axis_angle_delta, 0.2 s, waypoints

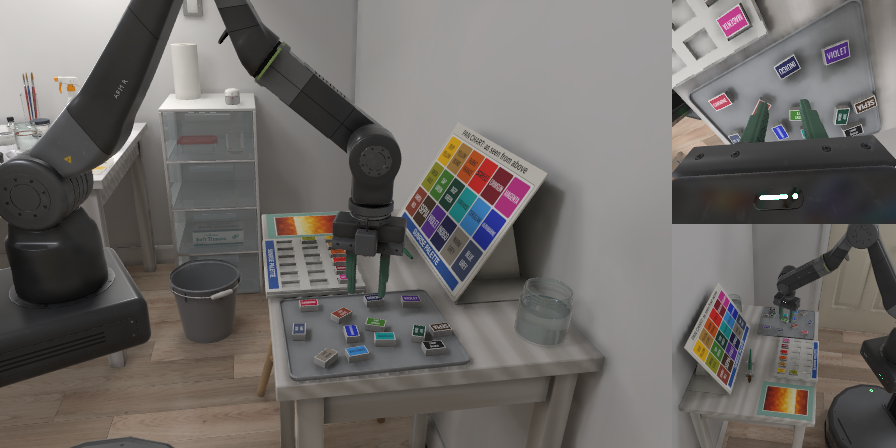R 472 -329 861, 0 1 -100, 71 -71 0, 39. Base. Camera 2 -936 1292, 51 77 -39, 83 -55 2

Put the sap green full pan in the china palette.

position: -0.8 -3.5 -0.9; rotation: -0.23 -0.07 -0.97 2.6
base: 0.0 0.0 0.0
